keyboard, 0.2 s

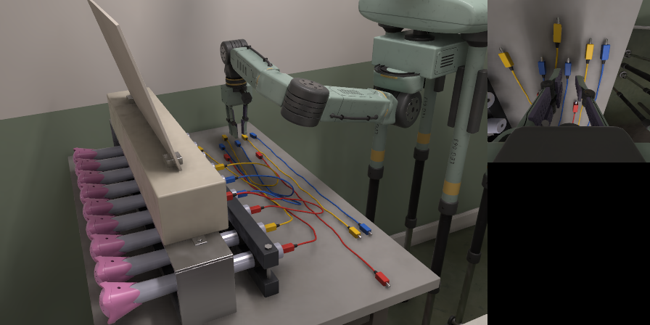R -37 542 1312, 1 100 0, 91 -1 42, 23. Base. Camera 600, -2 45 89, 100 4 0

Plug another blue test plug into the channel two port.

> a1 f15 s1 e2
